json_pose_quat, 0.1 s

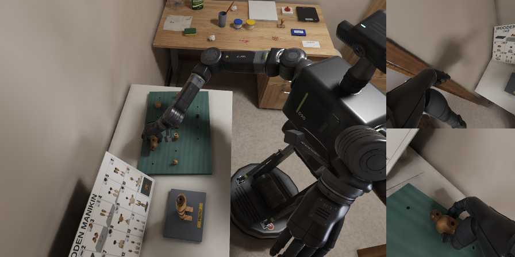R 601 -347 57, 5 -2 -100, 91 -42 6, 32, tips 15 21 124, 24 68 125, 7 68 125, -9 41 57, -21 41 52. L 434 263 527, 0 0 -100, -87 -50 0, 96, tips 15 12 123, 21 -106 124, 4 -106 125, -13 -107 122, -28 -104 102. Base. Camera 649 271 1050, -22 -51 -83, -91 41 -1
{"right": {"position": [0.601, -0.347, 0.057], "rotation": [0.024, 0.841, 0.540, 0.016], "gripper": 0.032, "thumb": [0.015, 0.021, 0.124], "index": [0.024, 0.068, 0.125], "middle": [0.007, 0.068, 0.125], "ring": [-0.009, 0.041, 0.057], "little": [-0.021, 0.041, 0.052]}, "left": {"position": [0.434, 0.263, 0.527], "rotation": [0.000, -0.866, 0.500, 0.001], "gripper": 0.096, "thumb": [0.015, 0.012, 0.123], "index": [0.021, -0.106, 0.124], "middle": [0.004, -0.106, 0.125], "ring": [-0.013, -0.107, 0.122], "little": [-0.028, -0.104, 0.102]}, "base": [0.000, 0.000, 0.000]}

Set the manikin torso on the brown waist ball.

{"right": {"position": [0.601, -0.346, 0.074], "gripper": 0.018, "thumb": [0.017, 0.039, 0.120], "index": [0.023, 0.059, 0.123], "middle": [0.006, 0.059, 0.122], "ring": [-0.010, 0.042, 0.056], "little": [-0.021, 0.042, 0.051]}}
